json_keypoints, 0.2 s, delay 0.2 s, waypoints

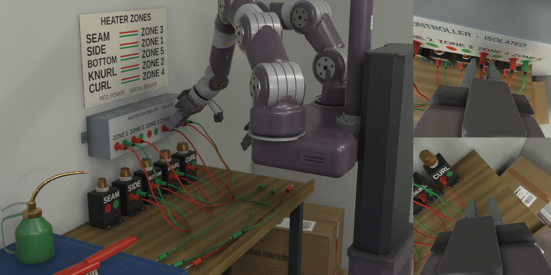R 390 -302 153, 62 -32 -72, -46 -89 0, 28. L 550 -96 247, 69 3 -72, 4 -100 -1, 28. Base. Camera -485 1351 680, 52 -82 -26, -85 -53 -1
{"right": {"points": [315.2, -263.5, 238.5, 400.8, -280.5, 152.7, 378.8, -322.9, 152.5]}, "left": {"points": [466.7, -99.2, 332.9, 550.9, -119.6, 246.4, 549.1, -71.6, 246.8]}, "base": [0.0, 0.0, 0.000]}

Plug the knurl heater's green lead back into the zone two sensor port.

{"right": {"points": [314.9, -263.0, 238.6, 400.5, -279.9, 152.8, 378.5, -322.4, 152.6]}, "left": {"points": [394.5, -95.9, 346.7, 480.0, -97.9, 259.2, 469.2, -51.1, 260.7]}, "base": [0.0, 0.3, 0.000]}
